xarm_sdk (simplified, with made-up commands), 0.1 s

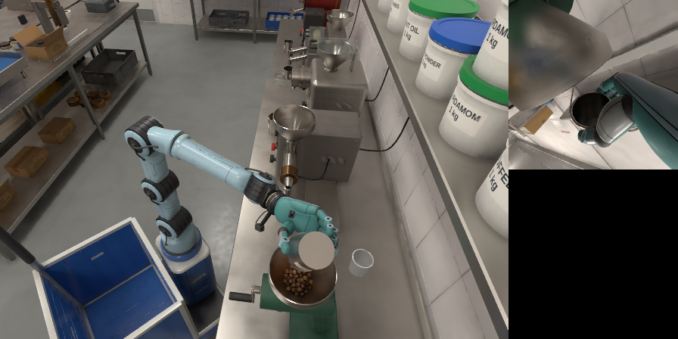R 355 -646 483, -62 -68 39, 69 -71 -15, 70, tips 19 11 148, 25 98 149, 4 100 149, -15 95 145, -33 94 130. Camera 59 -835 1084, 43 55 -71, 79 -61 0
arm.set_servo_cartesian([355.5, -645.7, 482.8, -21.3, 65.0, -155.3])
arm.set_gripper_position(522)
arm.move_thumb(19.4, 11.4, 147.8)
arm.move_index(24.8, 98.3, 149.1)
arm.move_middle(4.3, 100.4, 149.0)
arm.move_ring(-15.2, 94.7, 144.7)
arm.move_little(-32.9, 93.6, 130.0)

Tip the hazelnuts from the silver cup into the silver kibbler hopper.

arm.set_servo_cartesian([355.2, -646.1, 482.3, -21.0, 65.0, -155.1])
arm.set_gripper_position(413)
arm.move_thumb(20.9, 50.1, 140.7)
arm.move_index(24.2, 77.1, 146.2)
arm.move_middle(4.7, 88.3, 147.0)
arm.move_ring(-15.0, 91.0, 144.4)
arm.move_little(-32.9, 93.5, 130.0)
